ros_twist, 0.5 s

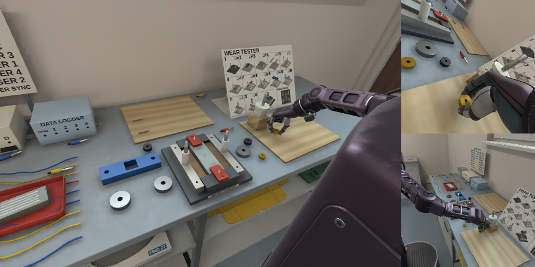R 526 -438 43, 0 0 -100, 86 52 0, 18, tips 12 22 105, 21 52 106, 6 53 105, -8 33 51, -18 34 45. Base. Camera 82 154 514, 69 -39 -61, -44 -90 7

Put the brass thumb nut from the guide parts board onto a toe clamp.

twist: {linear: {x: 0.037, y: 0.229, z: 0.042}, angular: {x: -0.01, y: 0.00, z: 0.33}}
gripper: {position: 0.002}
thumb: {thumb_x: 0.000, thumb_y: 0.007, thumb_z: -0.004}
index: {index_x: -0.002, index_y: -0.006, index_z: -0.002}
middle: {middle_x: 0.001, middle_y: -0.002, middle_z: -0.002}
ring: {ring_x: 0.000, ring_y: 0.003, ring_z: -0.004}
little: {little_x: -0.002, little_y: 0.001, little_z: -0.002}
cmd_vel: {linear: {x: 0.000, y: 0.000}, angular: {z: 0.000}}
